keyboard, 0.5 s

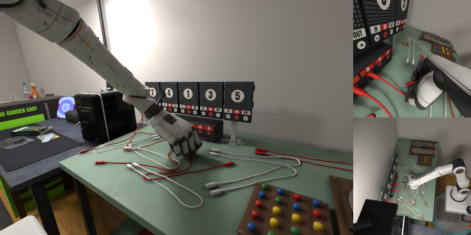R 19 317 606, 18 95 25, 81 1 -59, 7, tips 24 46 155, 25 87 156, 9 62 105, -14 57 94, -30 56 84. Base. Camera 1097, -2 28 96, 100 6 0

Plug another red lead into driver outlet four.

> a10 r28 s13
